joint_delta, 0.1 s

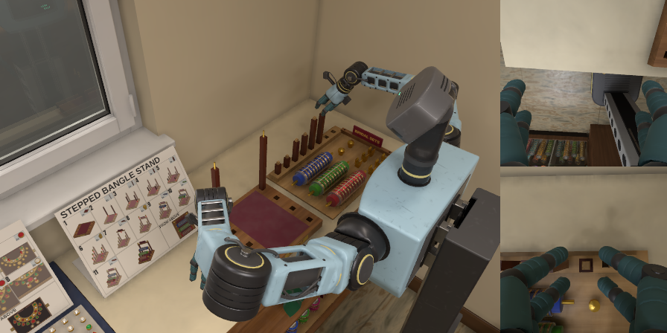R joints 76 75 -83 75 -94 53 -85, 580 -528 208, 49 -3 -87, -6 -100 -1, 30, tips 19 -23 131, 19 23 131, -19 23 131, -19 -23 131. L joints -17 120 11 129 -71 66 -48, 368 299 256, 0 0 -100, 0 -100 0, 112, tips 19 66 131, 19 -66 131, -19 -66 131, -19 66 131. Torso joints 813. Base. Camera -126 751 1174, 48 -57 -66, -76 -65 0

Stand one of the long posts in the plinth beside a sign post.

R514496481489506494495501t500500500i500500500m500500499r500500500 L502500500501501502500500 T499 B500500500
